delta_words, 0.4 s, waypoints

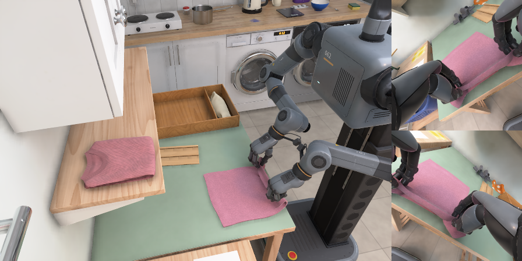R 227 835 774, 4 100 -3, -98 3 -18, 0, tips 17 41 122, 25 59 124, 6 56 123, -14 43 56. L 258 834 614, 3 100 4, 98 -4 19, 1, tips 17 -39 123, 24 -57 124, 6 -56 123, -14 -43 56. Base. Camera 1699, -3 64 77, 100 5 0

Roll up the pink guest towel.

R left 23 near 3t501514494i499492497m500494498r500500500 L left 22 near 4 close 1t502483494i499509497m500507497r500500500 B480500500
